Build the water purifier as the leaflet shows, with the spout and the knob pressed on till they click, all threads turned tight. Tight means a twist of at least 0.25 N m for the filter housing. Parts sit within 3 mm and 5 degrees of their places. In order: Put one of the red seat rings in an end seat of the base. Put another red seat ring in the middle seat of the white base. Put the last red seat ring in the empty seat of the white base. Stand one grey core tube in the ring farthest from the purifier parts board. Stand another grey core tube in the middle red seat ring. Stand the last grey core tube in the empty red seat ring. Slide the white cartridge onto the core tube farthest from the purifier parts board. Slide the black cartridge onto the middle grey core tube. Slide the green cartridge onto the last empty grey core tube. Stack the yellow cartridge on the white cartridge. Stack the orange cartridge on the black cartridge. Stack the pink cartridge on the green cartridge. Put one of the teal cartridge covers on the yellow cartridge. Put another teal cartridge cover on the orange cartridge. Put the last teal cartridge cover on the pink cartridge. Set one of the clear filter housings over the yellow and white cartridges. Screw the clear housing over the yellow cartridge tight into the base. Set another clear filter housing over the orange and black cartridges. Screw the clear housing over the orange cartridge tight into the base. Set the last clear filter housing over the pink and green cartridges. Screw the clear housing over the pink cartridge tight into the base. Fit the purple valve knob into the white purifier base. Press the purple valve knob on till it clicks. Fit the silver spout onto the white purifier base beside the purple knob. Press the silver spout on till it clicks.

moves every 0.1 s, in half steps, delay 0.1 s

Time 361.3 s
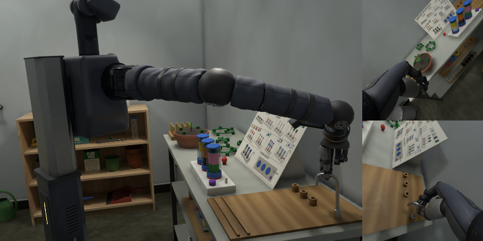C512 R603590469500600500539500592006t515535625i524556626m506556626r490540566l479539560e522521443 L431549683500600500401500513000t515458624i523449625m506449625r490459560l479459555e341520651

R500496500t502519493i498494497m500495496r500500497l500500497
R500490500t502519493i498492497m500492496
R499482501t502517494r500500497l501500497
R499474501r500500497l501501498
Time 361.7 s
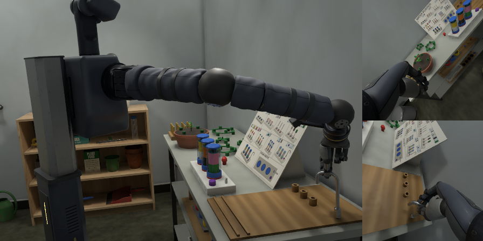C512 R603589469500600500539501592004t515538624i524556626m507557625r490540563l479539557e522521442 L431549683500600500401500513000t515458624i523449625m506449625r490459560l479459555e341520651

R500466500i498491496l501501498
R499462499500498500500r500500497l500500498
R496470504500490500500
R491482508501478501500i499492497r500501497l500500498
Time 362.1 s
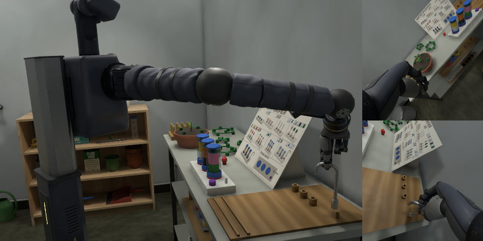C512 R603582469500600500537500593003t515538624i523556625m507557625r490540560l479540554e520520441 L431549683500600500401500513000t515458624i523449625m506449625r490459560l479459555e341520651

R488488513501468501500
R482490516499464501500
R475492523499464501500t503516494r499501498l500501498
R469492525499464501500
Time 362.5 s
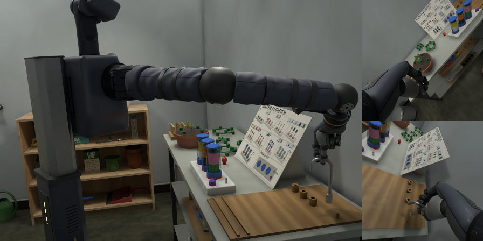C512 R600580472499600499515501599003t515538624i524556625m507557625r490541558l479540553e523520444 L431549683500600500401500513000t515458624i523449625m506449625r490459560l479459555e341520651

R463492531500462503500
R461494532501464501500r500502499l500501499
R476498521500478500500
R490498507
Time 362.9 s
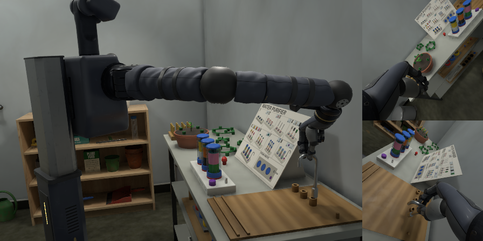C512 R592579478499600499489501599003t515538624i524556625m507557625r490542556l478542551e523519444 L431549683500600500401500513000t515458624i523449625m506449625r490459560l479459555e341520651

hold
R500500500501500501500
hold
R500500500
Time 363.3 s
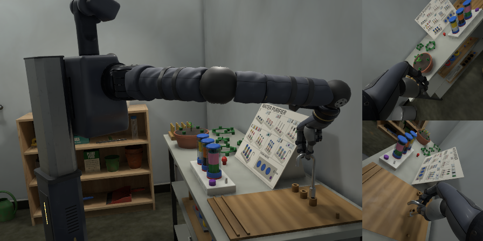C512 R592579478498600499488501599003t515538624i524556625m507557625r490543556l478542550e523519444 L431549683500600500401500513000t515458624i523449625m506449625r490459560l479459555e341520651

R497498503500498500500
R478498517500486500500
R457496536499470501500
R444496548499464501500
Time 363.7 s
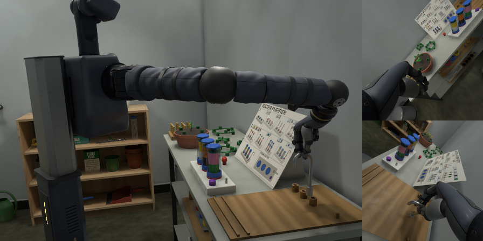C512 R589578481498600499481501598003t515538624i524556625m507557625r490543556l478542550e523519443 L431549683500600500401500513000t515458624i523449625m506449625r490459560l479459555e341520651

R442496552500462500500
R448496544501462501500
R457496536500462503500
R461498532500464503500
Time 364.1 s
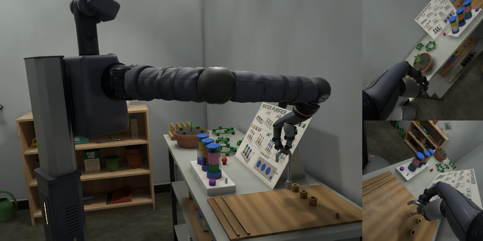C512 R578578491498600498455501589003t515538624i524556625m507557625r490543556l478542550e521519442 L431549683500600500401500513000t515458624i523449625m506449625r490459560l479459555e341520651

R463500533500464503500
R463498533499462501500
R463498533499462501500
R461498532501462501500
